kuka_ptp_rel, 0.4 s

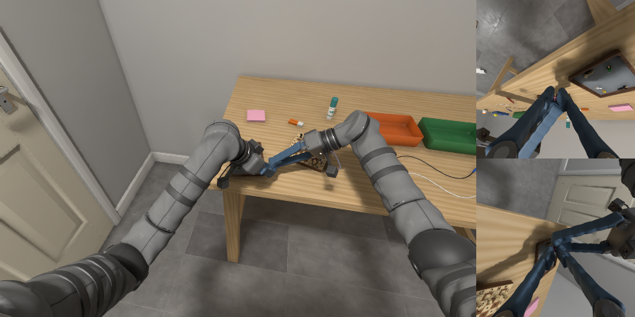R joints 52 10 -36 56 -125 99 140, 631 20 80, -10 80 -59, -48 48 73, 4. L joints 28 10 -25 101 63 -101 20, 608 35 68, 45 -44 -78, 71 71 0, 7. Camera 99 17 629, 68 15 -71, 21 -98 0

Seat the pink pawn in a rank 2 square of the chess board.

L: PTP_REL {A1 -0.46, A2 0.23, A3 0.06, A4 0.17, A5 -0.15, A6 0.39, A7 -0.33}
L: GRIP(12.2)
